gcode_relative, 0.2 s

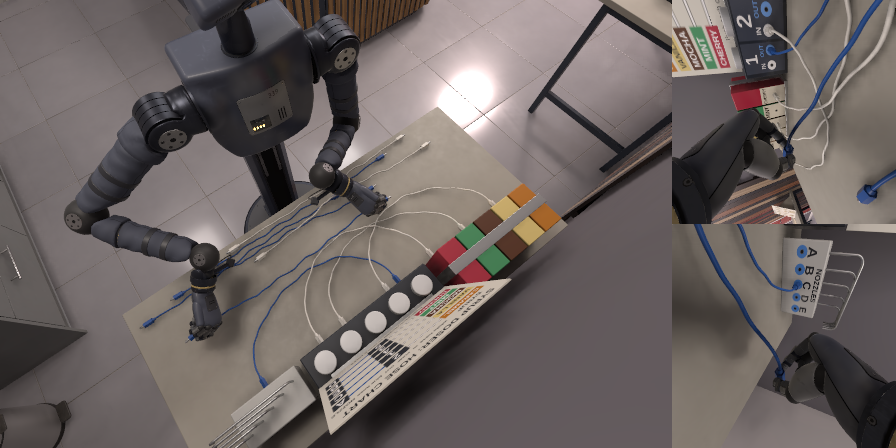R 432 -443 953, 12 -81 -57, 98 19 -5, 4, tips 16 34 124, 15 61 125, 7 45 63, -11 42 56, -22 41 51. L 370 204 955, 1 81 -59, -100 5 5, 4, tips 16 -33 124, 15 -60 126, 7 -45 65, -10 -42 58, -22 -41 53. Base. Camera 718 -151 1937, -34 18 -92, 52 85 -2

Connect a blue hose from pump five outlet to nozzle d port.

T1 G91 G1 X10.0 Y4.7 Z17.9 A-1.7 B-0.6 C5.0 S0.0
T2 G91 G1 X22.5 Y-34.6 Z19.1 A-0.2 B-0.3 C-7.9 S0.0
T2 M100 (thumb) 0.0 -1.1 -1.0
T2 M100 (index) 0.0 0.9 -0.5
T2 M100 (middle) 0.0 0.0 -1.1
T2 M100 (ring) -0.9 -1.0 -0.5
T2 M100 (little) -0.7 -0.9 -0.7
